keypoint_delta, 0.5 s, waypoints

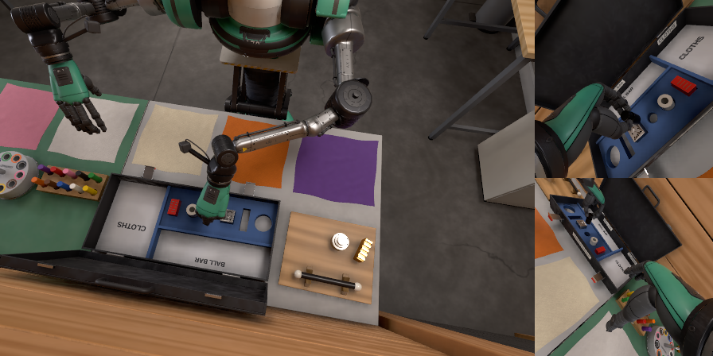R -444 627 425, 0 100 0, 27 0 -96, 96, tips 15 -12 123, 21 106 124, 4 106 125, -13 107 122, -28 104 102. L -143 753 183, 1 100 0, 40 0 91, 14, tips 15 -31 124, 23 -60 125, 6 -60 125, -10 -43 56, -22 -42 51. Base. Camera 1687, 1 94 35, 100 -1 0

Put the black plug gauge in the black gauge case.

R500500500 L475540511494501488505501513t502481494i498510496m500509496r500500500l500500500 B500500500
